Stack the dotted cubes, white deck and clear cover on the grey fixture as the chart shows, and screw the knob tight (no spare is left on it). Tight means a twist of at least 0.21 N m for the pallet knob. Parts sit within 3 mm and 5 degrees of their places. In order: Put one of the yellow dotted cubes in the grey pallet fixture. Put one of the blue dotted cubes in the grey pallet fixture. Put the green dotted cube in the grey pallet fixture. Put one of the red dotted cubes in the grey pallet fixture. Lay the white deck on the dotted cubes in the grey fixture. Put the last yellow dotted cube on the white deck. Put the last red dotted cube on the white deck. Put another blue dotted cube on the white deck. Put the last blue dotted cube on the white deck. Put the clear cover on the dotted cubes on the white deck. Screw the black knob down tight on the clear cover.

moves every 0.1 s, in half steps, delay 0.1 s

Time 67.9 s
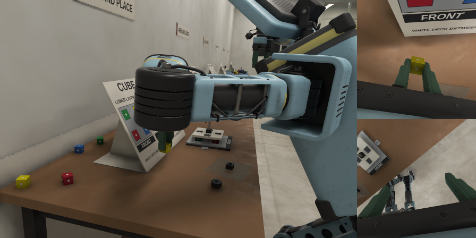C514 R594510548500600501565500576110e659492569 L497571431500600499554501584024e496519353

L557502586502490501500
L557502586500490500500e466496605
L558500589501488498500e473494608
L559500588503488500500e484496614
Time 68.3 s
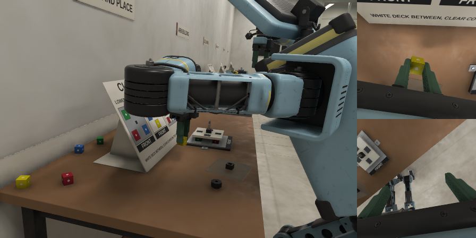C514 R594510548500600501565500576110e659492569 L509572450500600499546501589024e487519375

L559502588503490500500e491498608
L559502588503490500500
L559502588500490500500
L559502585500490500500
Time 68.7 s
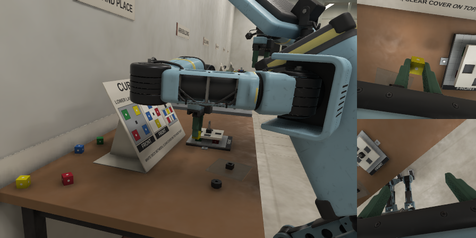C514 R594510548500600501565500576110e659492569 L523572470500600500539500592024e485518400

L559502585503488500500e524496604
L560502586503488500500
L559500588500490500500
L557500586500490500500
